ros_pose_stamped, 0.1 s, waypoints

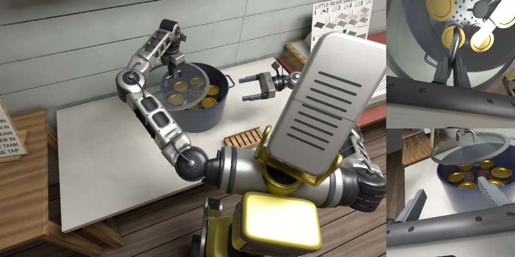R 494 72 246, -16 96 -24, 99 17 0, 96. L 518 382 262, -1 0 -100, -61 -79 1, 11. Base. Camera -234 186 931, 58 8 -81, 15 -99 2
right_pose: {position: {x: 0.4943, y: 0.0715, z: 0.2461}, orientation: {x: -0.507, y: -0.604, z: -0.397, w: 0.469}}
right_gripper: {position: 0.0956}
left_pose: {position: {x: 0.5181, y: 0.3816, z: 0.2624}, orientation: {x: 0.947, y: -0.322, z: -0.003, w: 0.003}}
left_gripper: {position: 0.0115}
base: {forward: 0.0000, left: 0.0000, turn_left: 0.000}

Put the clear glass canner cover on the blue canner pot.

right_pose: {position: {x: 0.4933, y: 0.0714, z: 0.2471}, orientation: {x: -0.503, y: -0.608, z: -0.395, w: 0.471}}
left_pose: {position: {x: 0.5358, y: 0.3430, z: 0.2664}, orientation: {x: 0.915, y: -0.404, z: 0.000, w: 0.005}}
left_gripper: {position: 0.0010}
